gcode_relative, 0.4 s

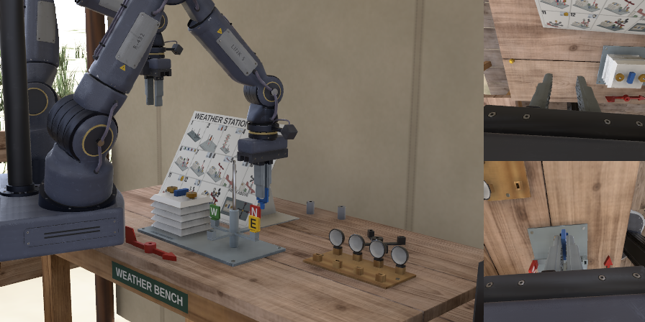R 441 -261 168, 0 0 -100, -96 -26 0, 5. L 402 299 315, 0 0 -100, 21 -98 0, 34. Base. Camera -310 -1598 533, 45 87 -19, 89 -46 0

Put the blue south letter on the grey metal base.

T1 G91 G1 X-57.7 Y77.7 Z-20.6 A0.0 B0.0 C0.0 S0.0
T2 G91 G1 X-0.1 Y0.4 Z-0.1
